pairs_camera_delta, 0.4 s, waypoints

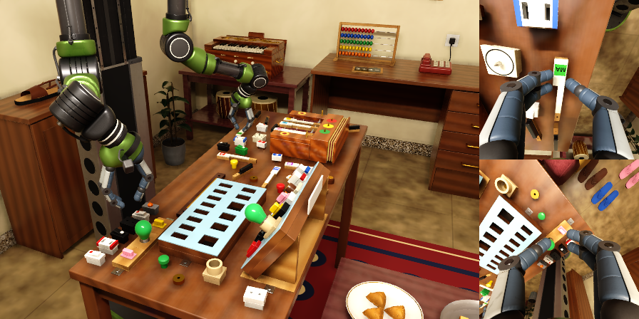R -245 84 920, 0 89 45, -87 22 -44, 24, tips 0 -21 145, 12 20 147, -12 20 147. L 7 -137 1749, 0 89 45, -91 -18 36, 18, tips 0 18 145, 12 -17 147, -12 -17 146. Base. Camera 1511, 0 -89 -45

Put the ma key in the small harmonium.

R: position x=+0 y=+0 z=+0 grip=+1 thumb thumb_x=+0 thumb_y=+0 thumb_z=+0 index index_x=+0 index_y=+0 index_z=+0 middle middle_x=+0 middle_y=+0 middle_z=+0 | L: position x=+0 y=+9 z=+5 rotation rx=+0.1 ry=+0.0 rz=+0.1 grip=+1 thumb thumb_x=+0 thumb_y=+1 thumb_z=+0 index index_x=+0 index_y=+0 index_z=+0 middle middle_x=+0 middle_y=+0 middle_z=+1 | base forward=+0 left=+0 turn_left=+0.0
